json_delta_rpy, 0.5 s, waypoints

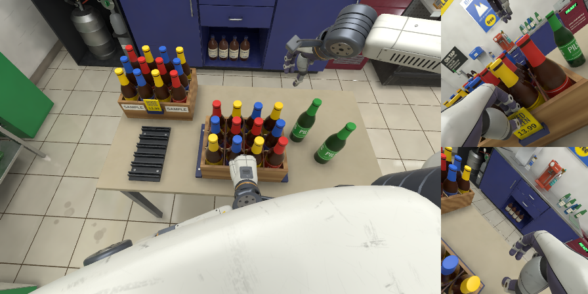R 497 -400 314, 1 0 -100, 98 -17 1, 40, tips 15 19 124, 24 74 126, 6 74 126, -10 40 66, -22 39 60. L 334 -191 128, 35 -11 -93, -87 33 -37, 0, tips 14 -41 124, 24 -55 125, 6 -56 126, -10 -43 56, -22 -42 51. Base. Head -20 61. Camera 111 -23 746, 46 -17 -87, -35 -94 0

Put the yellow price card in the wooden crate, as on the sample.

{"right": {"position": {"x": 1.0, "y": 0.0, "z": 0.7}, "thumb": {"thumb_x": -0.1, "thumb_y": 0.1, "thumb_z": 0.0}, "index": {"index_x": 0.0, "index_y": 0.2, "index_z": 0.0}, "middle": {"middle_x": 0.0, "middle_y": 0.1, "middle_z": 0.0}, "ring": {"ring_x": -0.1, "ring_y": -0.1, "ring_z": 0.0}, "little": {"little_x": 0.7, "little_y": 0.3, "little_z": -0.9}}, "left": {"position": {"x": -1.9, "y": 0.7, "z": -2.0}, "rotation": {"roll": -0.2, "pitch": 0.1, "yaw": -0.3}, "grip": 0.06, "thumb": {"thumb_x": 0.1, "thumb_y": 4.2, "thumb_z": 0.2}, "index": {"index_x": 0.2, "index_y": -4.6, "index_z": 0.0}, "middle": {"middle_x": -0.5, "middle_y": -4.5, "middle_z": 0.1}, "ring": {"ring_x": -0.1, "ring_y": -0.3, "ring_z": -0.1}, "little": {"little_x": 0.4, "little_y": 0.0, "little_z": -0.1}}, "base": {"forward": -0.1, "left": 0.1, "turn_left": 0.0}}
